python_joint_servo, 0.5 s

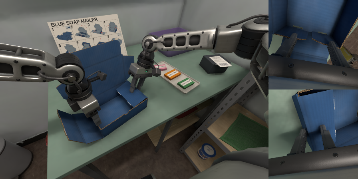R joints 94 44 -107 91 -66 67 -161, 461 -159 75, -12 35 -93, -31 88 37, 33. L joints 109 18 -119 107 -78 63 12, 382 42 81, 0 -1 -100, -94 -35 0, 73. Torso joints 396. Base. Head -20 46. Camera 114 -28 451, 66 -24 -71, -34 -94 0
right.servo_j([1.642, 0.775, -1.874, 1.580, -1.151, 1.164, -2.809])
right.gripper.move(0.033)
left.servo_j([1.906, 0.311, -2.083, 1.868, -1.355, 1.095, 0.206])
left.gripper.move(0.073)
torso.move(0.396)
base.move(0.000, 0.000, 0.000)
head.move(-0.349, 0.798)

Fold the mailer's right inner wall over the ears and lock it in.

right.servo_j([1.701, 0.650, -2.014, 1.635, -1.369, 1.133, -2.571])
right.gripper.move(0.032)
left.servo_j([1.890, 0.306, -2.098, 1.864, -1.371, 1.084, 0.210])
torso.move(0.395)
head.move(-0.348, 0.797)
